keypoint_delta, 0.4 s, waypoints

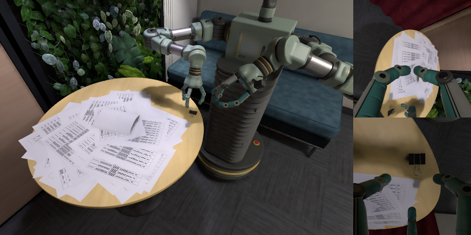R 79 666 804, -9 96 -26, 62 -15 -77, 86, tips 0 -51 146, 44 25 146, -44 25 147. L 141 410 503, -75 61 -23, -57 -79 -24, 63, tips 0 12 147, 10 -6 147, -83 -48 140. Camera 761, 1 70 72, 100 -1 0

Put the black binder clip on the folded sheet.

R518575496496499510501503502t500500500i501500500m500500500 L500500500t500500501i500499500m500500500
